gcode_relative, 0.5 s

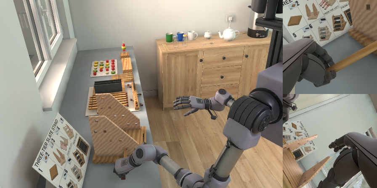R 597 -8 214, 64 57 -51, 2 66 75, 96, tips 15 -12 123, 26 105 124, 5 106 125, -16 106 122, -40 102 103. L 519 443 82, 21 -8 -97, -63 -77 -7, 8, tips 15 -37 123, 22 -61 125, 5 -60 125, -12 -43 56, -28 -40 51. Base. Camera -351 887 1083, 72 -48 -50, -58 -81 -6

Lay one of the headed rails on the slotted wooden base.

T2 G91 G1 X84.0 Y-62.3 Z-0.3 A0.0 B0.0 C0.0 S0.0
